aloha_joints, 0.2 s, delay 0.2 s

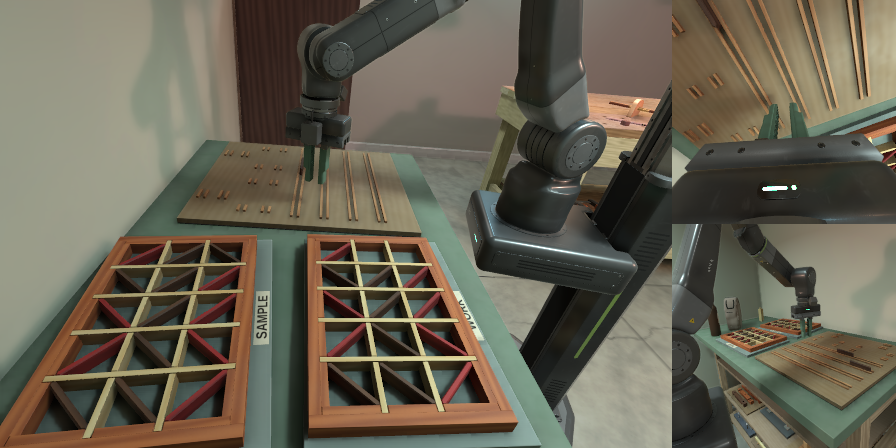R joints -27 37 85 0 58 -56, 533 167 73, 0 1 -100, -99 13 0, 16. Torso joints 438. Camera 388 796 368, 13 -84 -53, -98 -20 8
[-0.465, 0.644, 1.491, 0.008, 1.004, -0.982, 0.14, 0.438]

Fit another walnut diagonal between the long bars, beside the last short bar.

[-0.264, 0.682, 1.427, 0.002, 1.028, -1.385, 0.14, 0.438]
